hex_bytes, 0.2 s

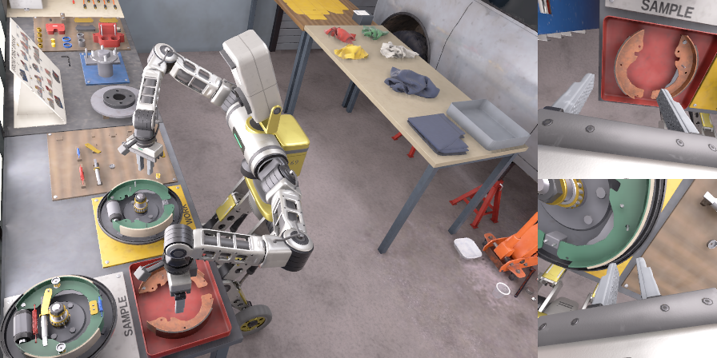R -244 1025 1057, 0 100 0, -91 0 41, 26. L -62 959 561, 0 100 0, -31 0 95, 90. Base. Camera 1165, 13 68 72, 98 -18 0

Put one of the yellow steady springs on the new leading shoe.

64197B89E80E80E691C308008008008008008002E7800800800
